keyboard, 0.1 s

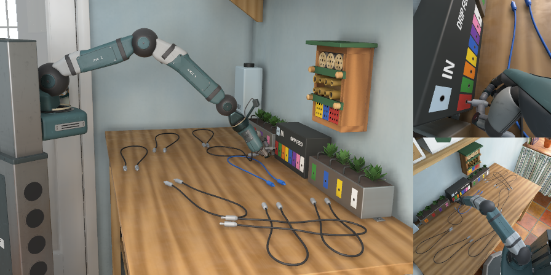R 236 442 1752, 65 48 59, 14 68 -72, 1, tips 17 36 106, 19 58 110, 7 46 62. Base. Camera 479, 0 22 97, 100 -2 0

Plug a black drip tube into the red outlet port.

> d2 x1
